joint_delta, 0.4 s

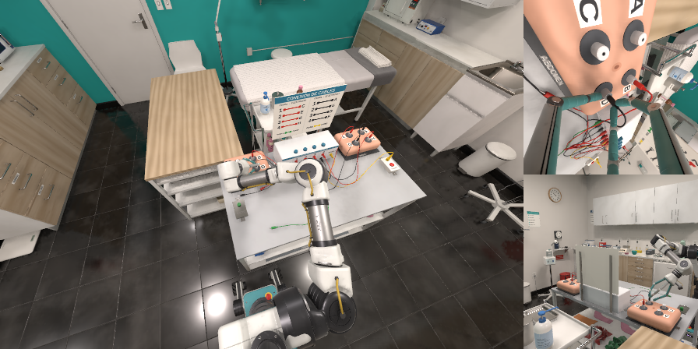R joints 117 15 -125 96 70 -85 123, 751 -149 123, 47 -52 -71, 55 -46 70, 26, tips 0 -26 200, 7 14 200, -10 13 201. Torso joints 262. Base. Camera 143 -23 973, 53 -15 -84, -27 -96 0

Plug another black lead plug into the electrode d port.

R504506506498510501485501t500499500i501500500m499500500
